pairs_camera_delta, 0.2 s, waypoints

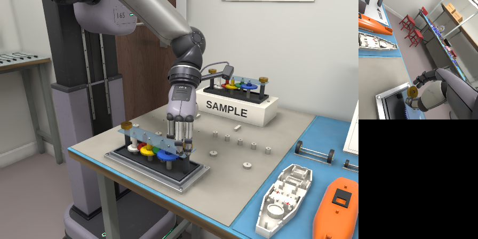R 13 49 548, 0 92 40, -18 39 -90, 30, tips 12 18 105, 20 60 106, 6 61 105, -8 34 55. Base. Camera 342, 0 -92 -40

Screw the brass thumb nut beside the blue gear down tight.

position x=+1 y=-1 z=+1 rotation rx=+0.1 ry=-28.9 rz=-12.7 thumb thumb_x=+0 thumb_y=+0 thumb_z=+1 index index_x=+0 index_y=+1 index_z=+0 middle middle_x=+0 middle_y=+0 middle_z=+0 ring ring_x=+0 ring_y=+0 ring_z=+0 | base forward=+0 left=+0 turn_left=+0.0
